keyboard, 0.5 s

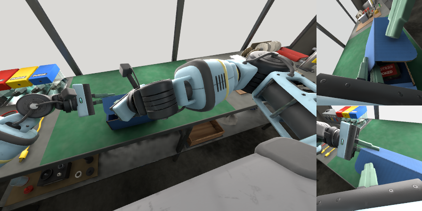R -141 277 252, -69 56 45, 54 0 84, 0. L -192 307 314, 78 35 52, 14 71 -69, 8. Base. Camera 1222, 0 75 66, 100 0 0

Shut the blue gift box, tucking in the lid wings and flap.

R> d1 f45 w13 L> d3 f11 s8 i8 j3 x8
